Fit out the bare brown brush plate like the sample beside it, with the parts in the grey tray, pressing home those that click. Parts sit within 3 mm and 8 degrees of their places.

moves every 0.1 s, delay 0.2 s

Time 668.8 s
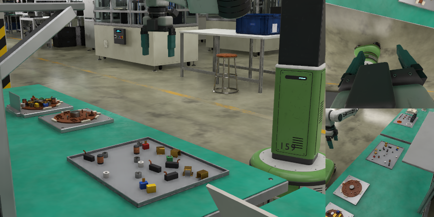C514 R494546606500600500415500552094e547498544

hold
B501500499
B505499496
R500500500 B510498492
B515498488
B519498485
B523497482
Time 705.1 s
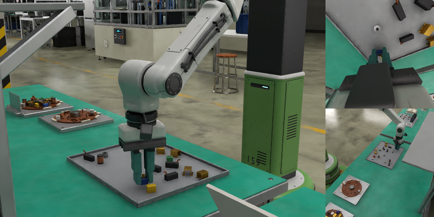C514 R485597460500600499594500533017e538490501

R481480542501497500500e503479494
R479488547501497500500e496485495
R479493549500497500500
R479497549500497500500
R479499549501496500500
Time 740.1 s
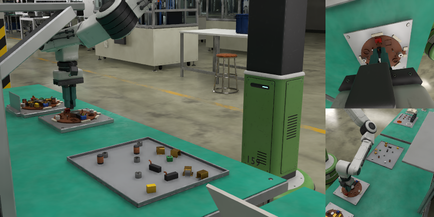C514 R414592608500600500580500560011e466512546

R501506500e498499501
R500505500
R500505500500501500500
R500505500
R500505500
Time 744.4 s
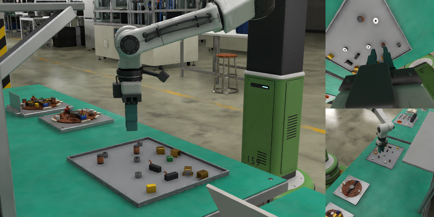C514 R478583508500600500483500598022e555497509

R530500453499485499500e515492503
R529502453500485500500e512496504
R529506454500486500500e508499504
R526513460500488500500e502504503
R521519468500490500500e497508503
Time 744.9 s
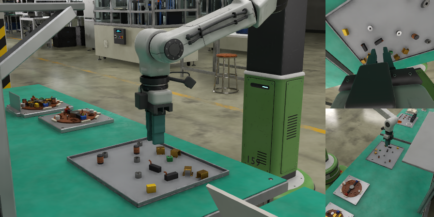C514 R494584483500600500456500590022e564494512

R512520482499494500500
R504516494499497500500
R500509499
hold
hold
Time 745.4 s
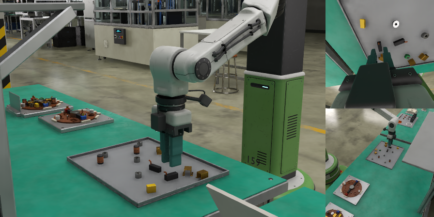C514 R502593471500600500444500583022e563498514

hold
R500504500
R500509500500501500500
R499513501
R499513501
R500511501
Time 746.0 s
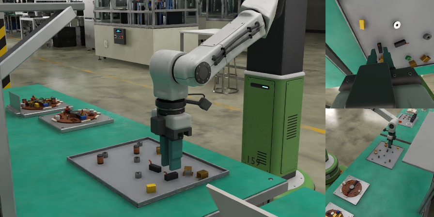C514 R501595471500600500445500583022e562499514

R500508500
R500505500
hold
hold
R500499500500500500478
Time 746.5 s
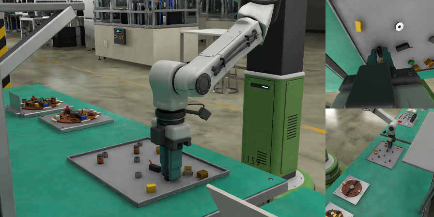C514 R501601471500600500445500584022e560502515

hold
hold
hold
hold
hold
hold
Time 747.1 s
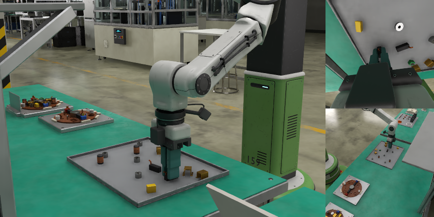C514 R501600471500600500445500584011e560502515

hold
R500491500
R499481502
R495471508e511484495
R488466517e511482494
R480471529e506488496
R473481538e499496497
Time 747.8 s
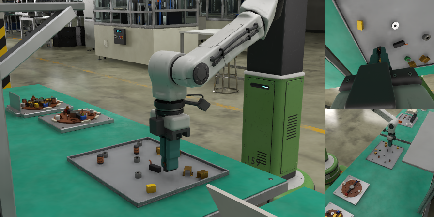C514 R500593472500600500445500584011e563499514

R470489542500499500500e493502497
R469494543
R469497544
R469499544
R468499544501499500500
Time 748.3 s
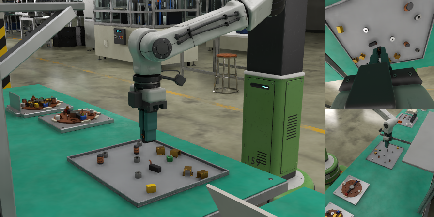C514 R486583492500600499444501583011e562497512

R469499543e474512498
R469500543e472512499
R469500543e469514501
R469500544500499500500e467515503
R469500544
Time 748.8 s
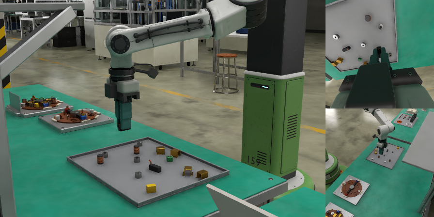C514 R469583516500600500443500582011e549504511

R469499543
R469499543
R469500544
R469500544500499500500e459514512
R469500543e458512514
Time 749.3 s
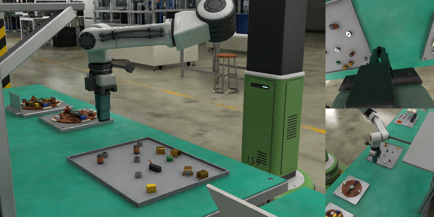C514 R452583540500600500443500582011e530512515

R469500543e459512517
R469499544500499501500e459510520
R469499544
R469500543
R469500543
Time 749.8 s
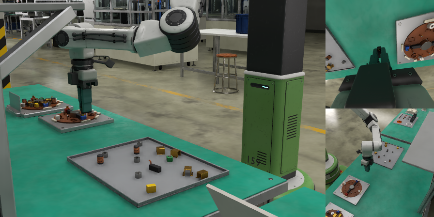C514 R435583563500600500441500581011e507519523

R469500543e459501526
R470502542500499501500e460498527
R474507536e467498526
R480512528
R488514516
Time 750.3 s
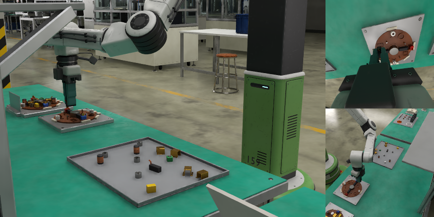C514 R418584587500600499441501580011e484521538

R495513505
R499508500
hold
hold
hold
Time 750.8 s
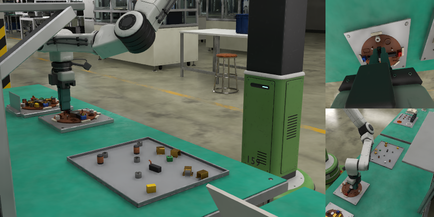C514 R412590595500600500440500580011e478522545

R500500499
R500503499
R500505499
R500505500
R500505500
R500505500
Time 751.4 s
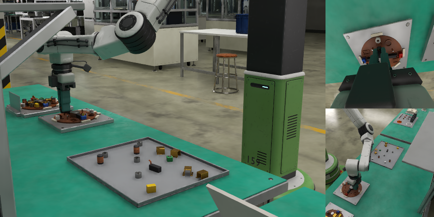C514 R412592594500600500440500580011e479522545

R500505500
R500505500
R500505500
R500506500
R500506500
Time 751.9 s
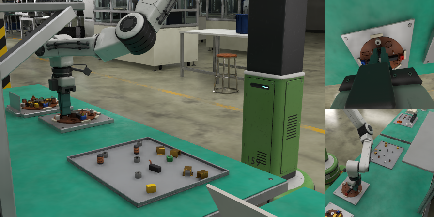C514 R412595595500600500440500580011e479523546

R500504500
hold
hold
R500501500500500500510
R500500500500500500504
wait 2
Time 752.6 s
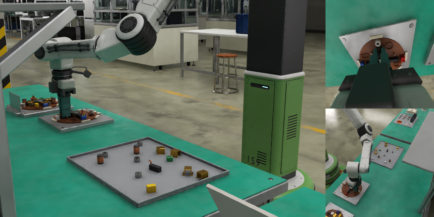C514 R412597594500600500441500580011e479523547

hold
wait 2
R500490500
R502480498
R508473488500504500500e505493482
R516471477500508500507e513491472
